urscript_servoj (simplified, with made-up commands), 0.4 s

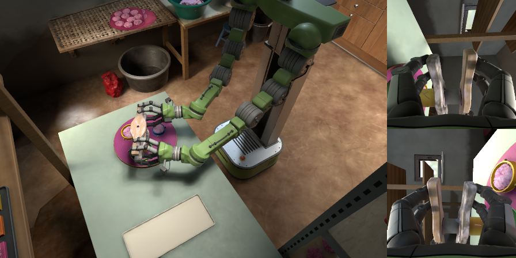R joints -34 24 32 47 79 69 53, 756 -3 175, 91 -41 0, -3 -4 -100, 76, tips 19 -44 147, 18 48 147, -18 46 147, -18 -46 146. L joints 11 33 35 25 100 -52 105, 851 169 174, 83 -56 -1, -3 -6 100, 76, tips 19 45 147, 18 -47 147, -18 -45 147, -18 47 146. Torso joints 578. Base. Camera 921 764 1071, -30 -52 -80, -87 49 0
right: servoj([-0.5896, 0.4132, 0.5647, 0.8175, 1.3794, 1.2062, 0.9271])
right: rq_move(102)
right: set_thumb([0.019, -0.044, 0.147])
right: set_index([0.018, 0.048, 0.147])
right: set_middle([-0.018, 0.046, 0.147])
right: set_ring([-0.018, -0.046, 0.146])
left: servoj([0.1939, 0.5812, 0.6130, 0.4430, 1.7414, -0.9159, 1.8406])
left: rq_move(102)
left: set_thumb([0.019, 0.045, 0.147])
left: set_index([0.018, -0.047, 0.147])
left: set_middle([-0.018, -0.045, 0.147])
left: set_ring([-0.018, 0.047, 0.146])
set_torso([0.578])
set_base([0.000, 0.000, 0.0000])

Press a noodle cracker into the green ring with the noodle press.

right: servoj([-0.5696, 0.4191, 0.5900, 0.7765, 1.4058, 1.1844, 0.7497])
right: rq_move(132)
right: set_thumb([0.019, -0.022, 0.143])
right: set_index([0.018, 0.007, 0.138])
right: set_middle([-0.018, 0.008, 0.139])
right: set_ring([-0.018, -0.006, 0.137])
left: servoj([0.1527, 0.5512, 0.6160, 0.4968, 1.6787, -0.8760, 1.7067])
left: rq_move(131)
left: set_thumb([0.019, 0.022, 0.143])
left: set_index([0.018, -0.006, 0.137])
left: set_middle([-0.018, -0.006, 0.138])
left: set_ring([-0.018, 0.006, 0.138])
set_base([0.000, 0.000, 0.0001])
